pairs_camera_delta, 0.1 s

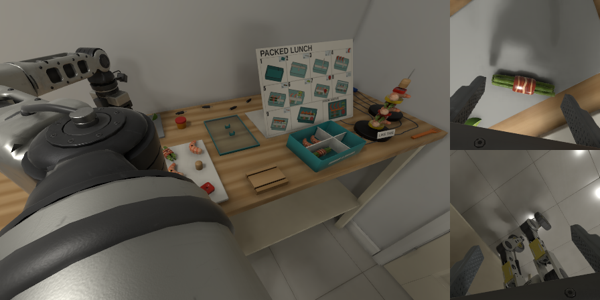R 391 228 -28, 0 73 68, 1 68 -73, 110. L -356 -88 626, 0 74 68, 92 26 -28, 95. Base. Head 59 43. Camera 418, 0 -74 -68

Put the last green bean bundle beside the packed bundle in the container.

L: position x=-1 y=+9 z=+5 rotation rx=+0.0 ry=-0.4 rz=-0.3 grip=+9 | base forward=+0 left=+0 turn_left=+0.0
